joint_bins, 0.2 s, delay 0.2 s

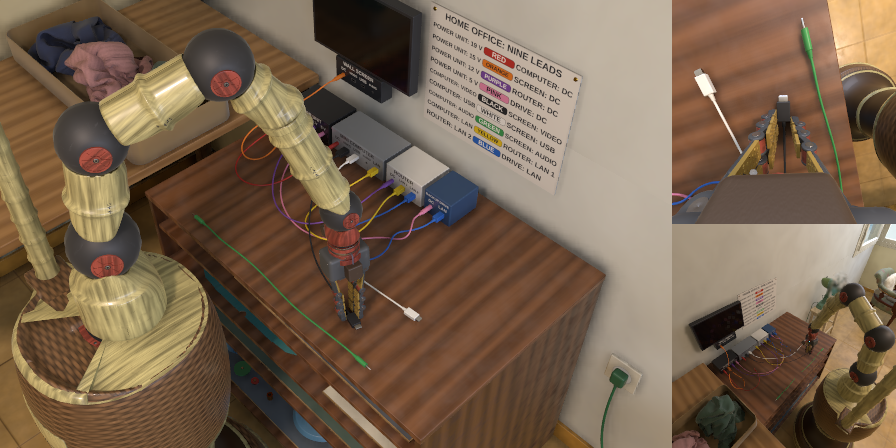R joints 24 8 49 101 -13 21 92, 423 -202 722, -2 -8 -100, -97 25 0, 20. Torso joints 131. Base. Camera -301 -990 2063, 46 53 -71, 73 -68 -2

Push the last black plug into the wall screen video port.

127 122 125 133 130 131 125 31 128 128 128 128
